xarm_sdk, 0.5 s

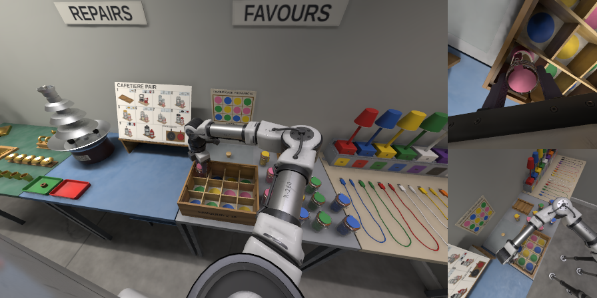R 666 277 867, 0 0 -100, -58 -82 0, 49. Base. Camera 250 26 1413, 70 23 -67, 31 -95 0
arm.set_servo_cartesian([666.0, 276.5, 866.8, 179.9, 0.0, -35.3])
arm.set_gripper_position(376)
base.move(0.0, 0.0, 0.0)

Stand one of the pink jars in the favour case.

arm.set_servo_cartesian([665.5, 276.3, 846.3, 179.6, 0.3, -35.4])
arm.set_gripper_position(491)
